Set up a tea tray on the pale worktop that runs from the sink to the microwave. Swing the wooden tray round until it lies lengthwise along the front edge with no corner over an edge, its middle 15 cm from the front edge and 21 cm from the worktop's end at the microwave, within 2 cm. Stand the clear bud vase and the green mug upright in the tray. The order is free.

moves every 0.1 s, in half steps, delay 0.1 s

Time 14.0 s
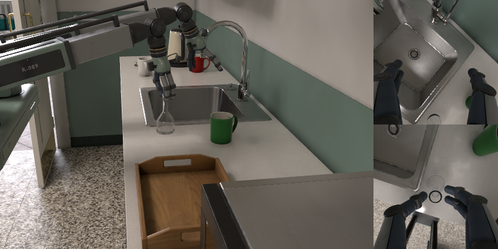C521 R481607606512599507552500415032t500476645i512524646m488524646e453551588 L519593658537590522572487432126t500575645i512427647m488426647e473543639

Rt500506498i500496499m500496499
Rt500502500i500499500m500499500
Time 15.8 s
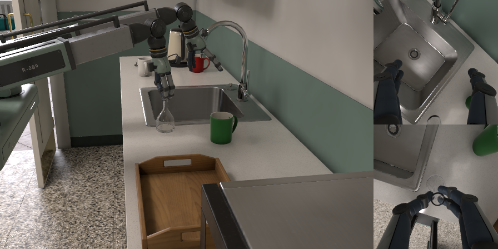C521 R481606606512599507552500415006t500488645i512512647m488511646e453550588 L520593658537590522572487432126t500575645i512427647m488426647e473543639

R502440479
R503452481
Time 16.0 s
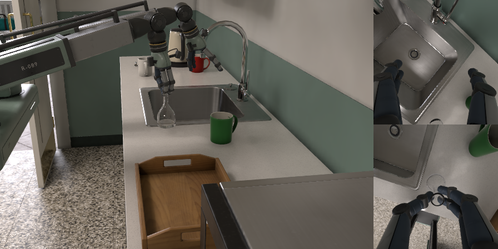C521 R481600604512599507552500415006t500488645i512512647m488511646e453546588 L520593658537590522572487432126t500575645i512427647m488426647e473543639

R501472487
hold
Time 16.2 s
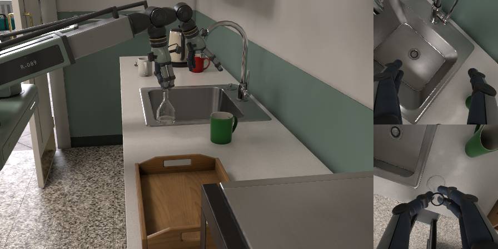C521 R481596603512599507552500415006t500488645i512512647m488511646e453543586 L519593658537590522572487432126t500575645i512427647m488426647e473543639

hold
hold
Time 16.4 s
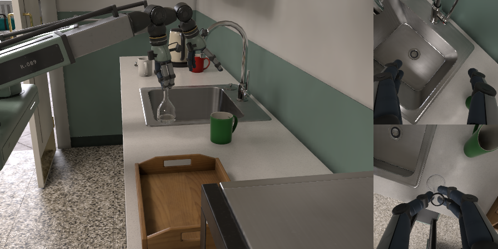C521 R481596602512599507552500415006t500488645i512512647m488511646e453541585 L519593658537590522572487432126t500575645i512427647m488426647e473543639

hold
hold
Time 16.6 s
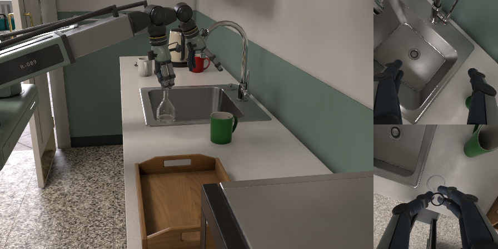C521 R481596602512599507552500415006t500488645i512512647m488511646e453541585 L519593658537590522572487432126t500575645i512427647m488426647e473543639

hold
R500498500
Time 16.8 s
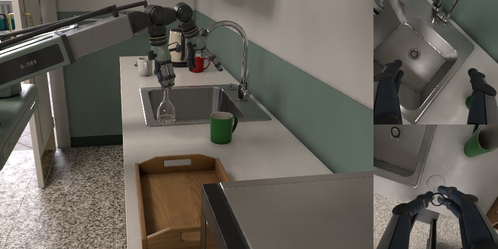C521 R481596602512599507552500415006t500488645i512512647m488511646e453541586 L519593658537590522572487432126t500575645i512427647m488426647e473543639

hold
hold
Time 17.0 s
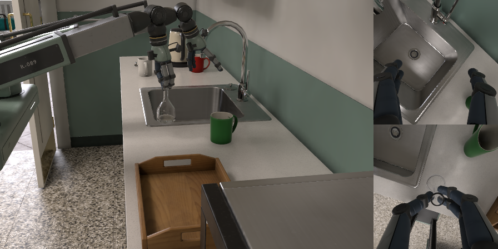C521 R481596602512599507552500415006t500488645i512512647m488511646e453541586 L519593658537590522572487432126t500575645i512427647m488426647e473543639

R500490491
R502484479
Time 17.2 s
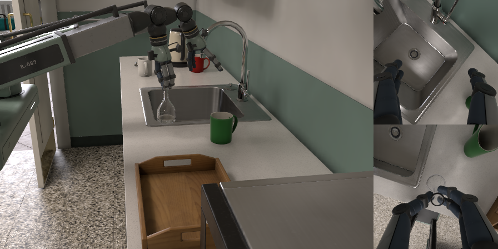C521 R482596603512599507552500415006t500488645i512512647m488511646e453541586 L520593658537590522572487432126t500575645i512427647m488426647e473543639

R505476456
R509472432
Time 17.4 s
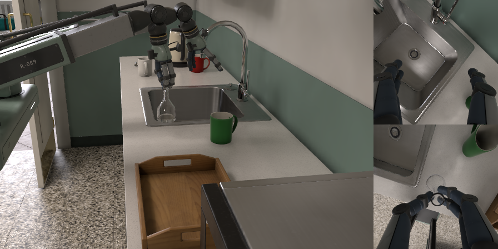C521 R482595601512599507552500415006t500488645i512512647m488511646e454541585 L519593658537590522572487432126t500575645i512427647m488426647e473543639

R513472407
R516474388500502500500
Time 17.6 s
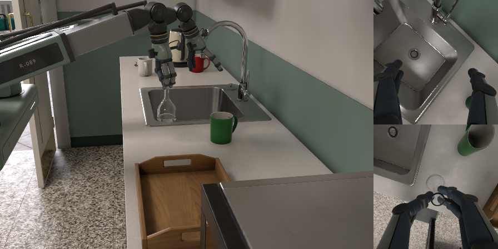C521 R483592594512599507552500415006t500488645i512512647m488511646e454539580 L519593658537590522572487432126t500575645i512427647m488426647e473543639

R519478375
R519480371
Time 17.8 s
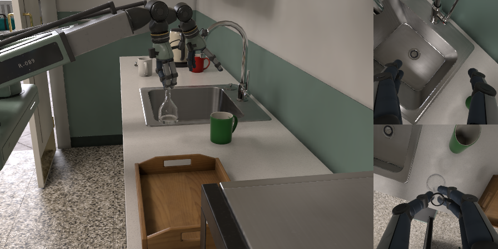C521 R484590584512599508552500414006t500488645i512512647m488511646e455537572 L519593658537590522572487432126t500575645i512427647m488426647e473543639

R520482368
R518484369
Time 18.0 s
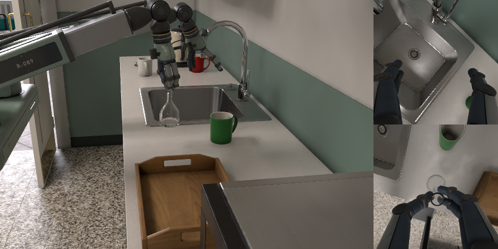C521 R486589576512599508551500414006t500488645i512512647m488511646e456536563 L519593658537590522572487432126t500575645i512427647m488426647e473543639

R520486368
R518488369
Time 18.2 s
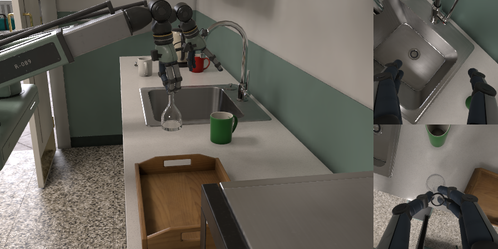C521 R488588561512599508551501414006t500488645i512512647m488511646e457535553 L519593658537590522572487432126t500575645i512427647m488426647e473543639

R520490368497502499500
R518490369
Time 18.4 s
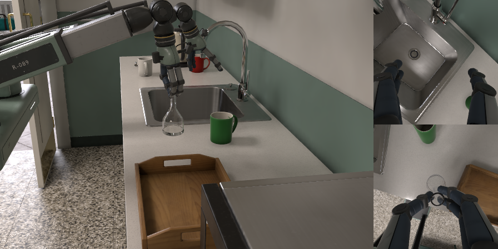C521 R489587553512599508551501414006t500488645i512512647m488511646e459535544 L520593658537590522572487432126t500575645i512427647m488426647e473543639

R518492369
R518492369
